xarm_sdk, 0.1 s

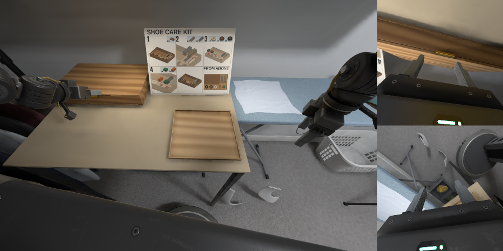R 431 -299 1021, 0 0 -100, -91 41 0, 70. L 523 530 997, 77 11 -62, -15 99 0, 76. Base. Head 10 52. Camera 125 14 1380, 61 11 -79, 18 -98 0
right.set_servo_cartesian([430.8, -299.1, 1021.4, -179.9, 0.0, -114.0])
right.set_gripper_position(542)
left.set_servo_cartesian([523.2, 530.3, 996.7, -179.7, 51.5, -171.4])
left.set_gripper_position(586)
base.move(0.0, 0.0, 0.0)
head.move(10.1, 52.0)

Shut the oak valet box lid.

right.set_servo_cartesian([430.4, -299.8, 1021.5, -179.9, 0.1, -114.0])
left.set_servo_cartesian([515.8, 512.1, 1030.0, -179.7, 50.6, -171.4])
left.set_gripper_position(617)
base.move(0.1, 0.0, 0.0)
